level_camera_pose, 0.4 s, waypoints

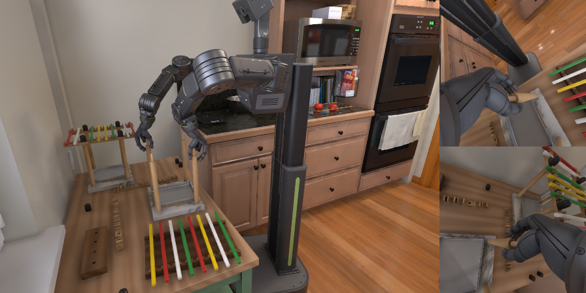R -329 381 1035, 34 94 -7, -91 34 21, 26, tips 13 20 105, 20 58 106, 6 58 105, -8 34 53, -18 33 49. L -105 381 906, -30 94 -18, -81 -35 -48, 26, tips 13 -19 105, 20 -59 106, 6 -58 105, -8 -35 52, -19 -34 47. Base. Camera 614, -1 35 94, 100 2 0
R418595509534594493409534521026t500500500i500500500m500500500r500500500l500500500 L474595476470594482419465452026t500500500i500500500m500500500r500500500l500500500 B500500500

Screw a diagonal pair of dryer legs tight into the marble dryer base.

R418595508525594525434535434026r500500502l500500501 L473595477497594466494466406026r500500503l500500502
